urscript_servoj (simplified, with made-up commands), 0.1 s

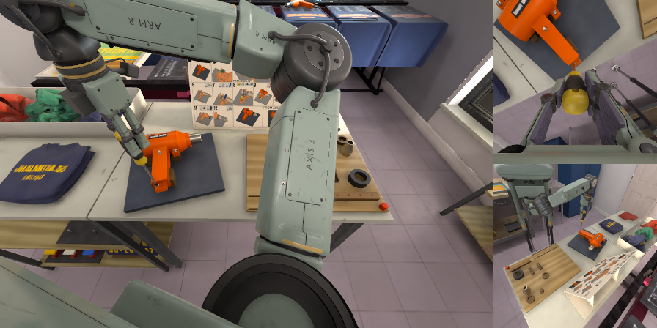R joints -1 116 -70 104 -58 102 120, 432 369 243, 0 -2 -100, -12 -99 2, 31. Torso joints 610. Base. Head 20 50. Camera 228 26 535, 60 22 -77, 34 -94 0
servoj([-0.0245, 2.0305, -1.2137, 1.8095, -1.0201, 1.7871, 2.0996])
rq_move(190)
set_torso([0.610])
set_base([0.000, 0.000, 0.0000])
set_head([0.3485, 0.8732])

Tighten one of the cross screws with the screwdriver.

servoj([-0.0166, 2.0261, -1.2171, 1.8166, -1.0184, 1.7784, 2.4312])
rq_move(209)
set_base([0.000, 0.000, -0.0001])
